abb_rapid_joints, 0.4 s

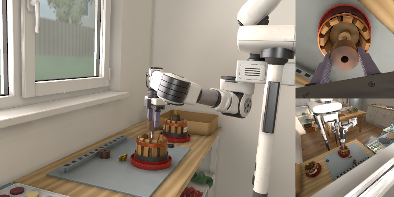R joints -66 100 78 131 75 92 64, 593 -4 199, 1 1 -100, -76 64 0, 51. Torso joints 667. Base. Camera 147 1206 494, 36 -92 -14, -93 -37 5
MoveAbsJ [-66.2,100.5,78.0,130.9,75.0,92.3,64.1], vmax, fine, tool0;
g_MoveTo 50.8;
Set_torso [667.1];
Set_base [0.0,0.0,0.0];

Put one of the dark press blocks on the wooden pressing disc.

MoveAbsJ [-66.1,98.5,82.4,132.2,79.3,90.0,63.6], vmax, fine, tool0;
g_MoveTo 40.8;
